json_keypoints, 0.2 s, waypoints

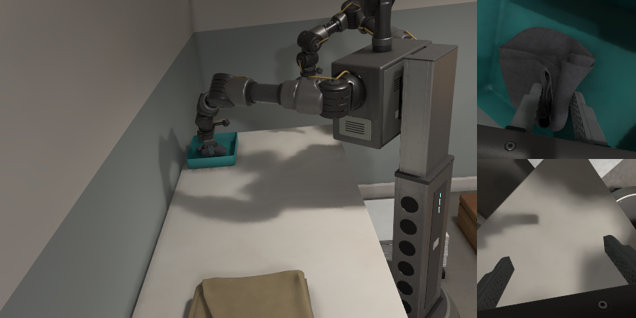R 507 -211 151, 0 0 -100, -98 -22 0, 110. L 743 208 49, 35 -32 -88, -66 58 -48, 36. Base. Camera -675 1388 867, 65 -62 -43, -72 -68 -11
{"right": {"points": [507.5, -211.5, 270.8, 570.6, -197.1, 150.6, 443.7, -225.4, 151.0]}, "left": {"points": [700.6, 246.0, 154.7, 724.8, 223.9, 35.9, 761.5, 191.7, 62.4]}, "base": [0.0, 0.0, 0.000]}

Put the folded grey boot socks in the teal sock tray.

{"right": {"points": [507.5, -210.7, 270.4, 570.5, -196.4, 150.3, 443.8, -224.6, 150.6]}, "left": {"points": [703.2, 244.0, 157.1, 719.4, 229.4, 34.0, 766.5, 188.0, 65.0]}, "base": [0.2, 0.0, 0.001]}
